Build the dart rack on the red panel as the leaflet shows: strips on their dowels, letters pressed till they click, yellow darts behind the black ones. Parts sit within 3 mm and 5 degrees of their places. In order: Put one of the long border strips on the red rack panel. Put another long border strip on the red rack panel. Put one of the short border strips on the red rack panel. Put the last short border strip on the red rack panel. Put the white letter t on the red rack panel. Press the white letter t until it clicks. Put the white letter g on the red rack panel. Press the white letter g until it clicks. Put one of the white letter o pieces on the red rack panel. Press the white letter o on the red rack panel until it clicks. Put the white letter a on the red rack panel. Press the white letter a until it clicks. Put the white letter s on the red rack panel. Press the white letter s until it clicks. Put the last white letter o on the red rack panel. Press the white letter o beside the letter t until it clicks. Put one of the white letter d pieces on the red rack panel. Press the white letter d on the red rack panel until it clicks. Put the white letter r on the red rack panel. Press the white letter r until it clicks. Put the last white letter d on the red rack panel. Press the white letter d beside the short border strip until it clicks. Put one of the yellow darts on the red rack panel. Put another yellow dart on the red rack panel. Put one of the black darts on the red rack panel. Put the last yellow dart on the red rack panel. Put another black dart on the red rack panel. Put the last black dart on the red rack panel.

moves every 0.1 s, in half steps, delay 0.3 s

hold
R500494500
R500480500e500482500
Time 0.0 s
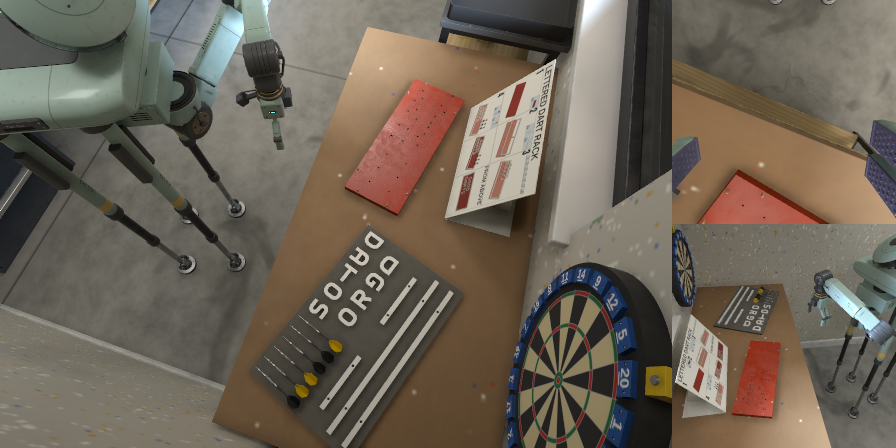C568 R455720409500600500491500600120e431686492

R500468500e500466500
R500464500e501460502
R500474500e501472502
R500488500
hold
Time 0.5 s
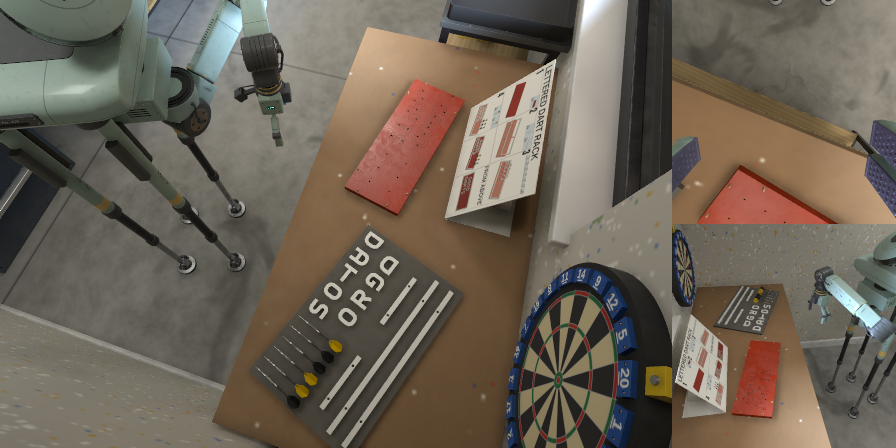C568 R455715409500600500491500600120e431682492

hold
hold
hold
R509508475500496500460
R518518449500492500460
R529528419500486500460e569498438
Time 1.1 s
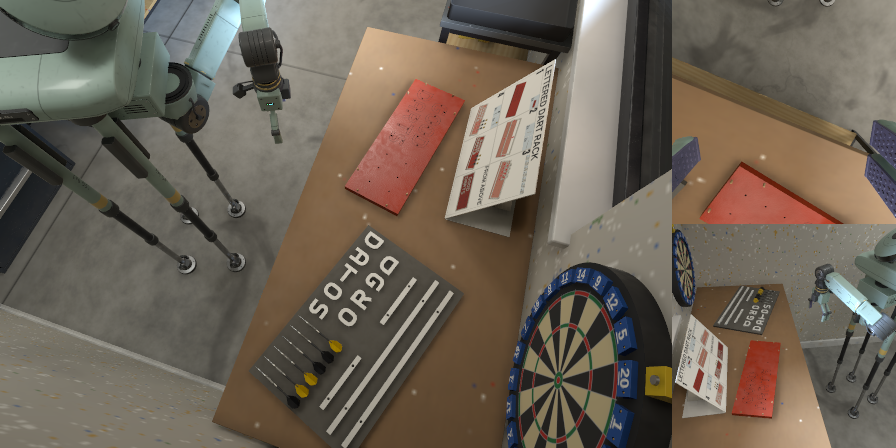C568 R455712409500600500491500600120e431678492

R534534402500482500460e598522420
R538540389500478500460e599524406
R538542382499474498460e588522398
R538540382499472498460e569514397
R539540383499470498460e564526395
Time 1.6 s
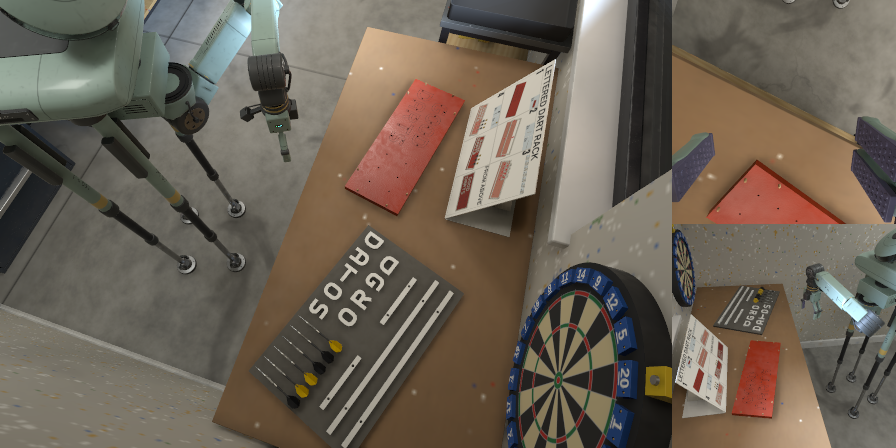C568 R460717394499600500482500598100e444678480

R540540385498470496460e554526394
R540542385496470497461
R541542382497468499500
R539540383499470498500
R541540382498470496500
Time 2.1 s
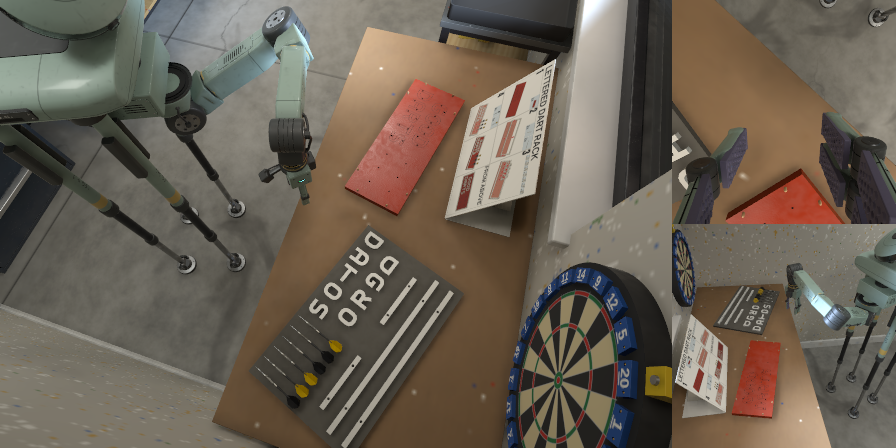C568 R471728364499600501458499591054e464684452

R539540383498472496500
R540542385497474499500
R538542389497476499500
R535540397498480496500
R530538413498484496500
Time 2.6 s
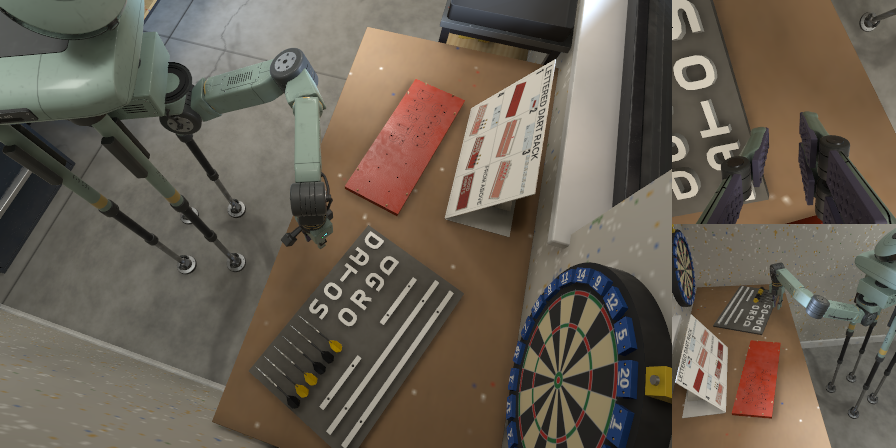C568 R480738336499600501437499577024e468688421

R522532436
R516526455497496499500
R509516475499498498500
R504506491
hold
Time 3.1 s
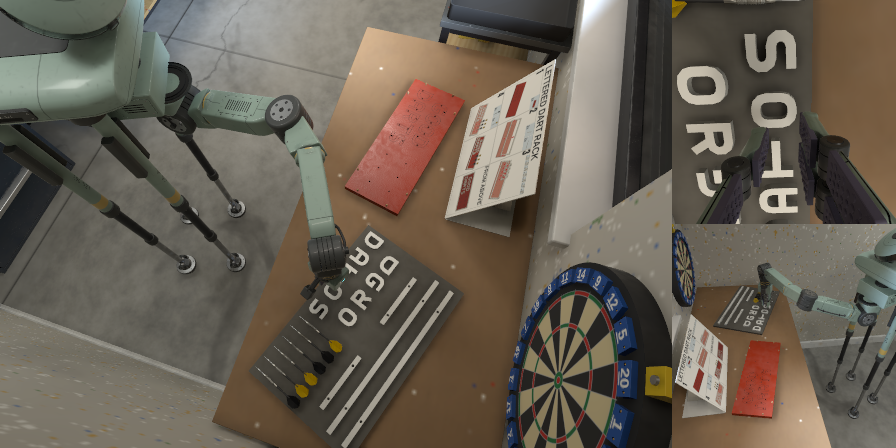C568 R489748310499600501424499565024e465696395

hold
hold
B504496500
B512490501
B521482502
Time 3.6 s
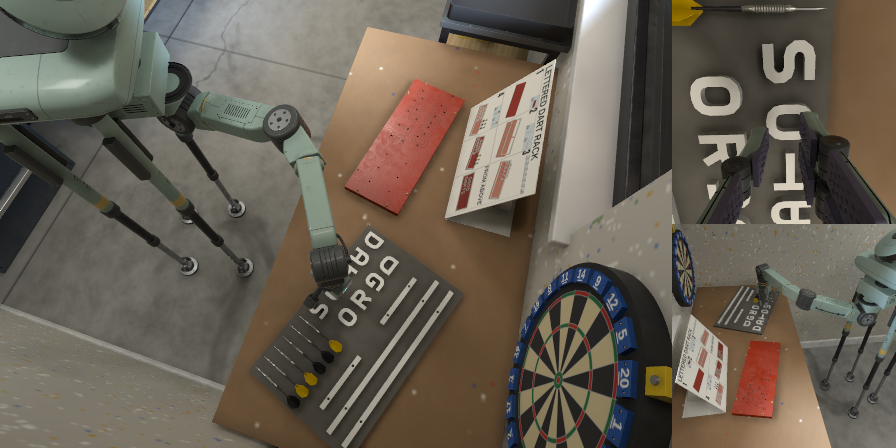C568 R490751306500600501423499564024e464698391

B529475502
B535469503
B540464503
B543462504
B545460504
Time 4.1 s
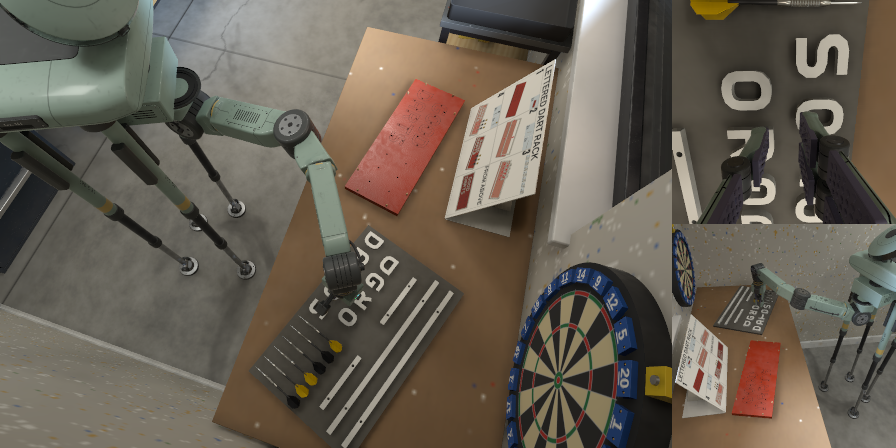C568 R499751300500600500423500564024e473697386

B545460504
B544461503
R500500500 B541464503
B535469503
B529475502
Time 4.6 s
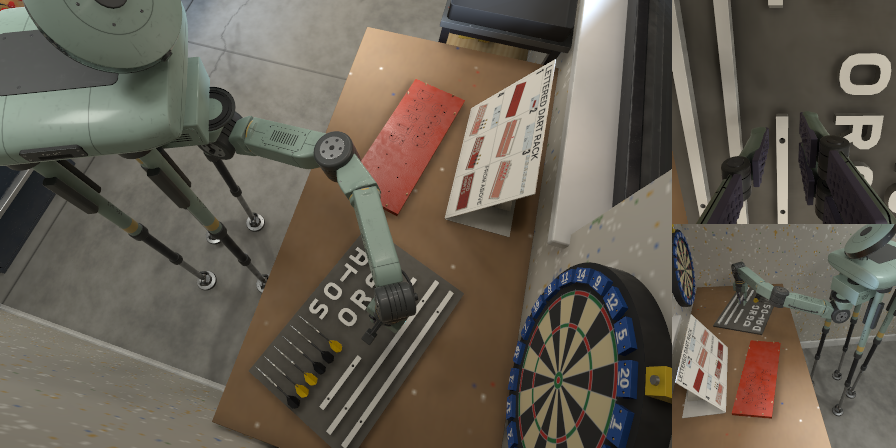C568 R525751285500600500422500563024e497697370

B521482501
B513488501
hold
hold
hold
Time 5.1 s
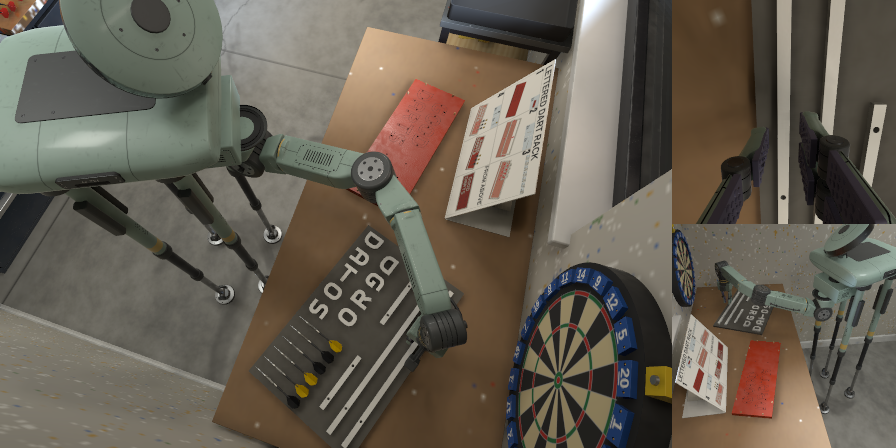C568 R545751272500600501422499562024e517697358

hold
hold
hold
R499502503
R495518512
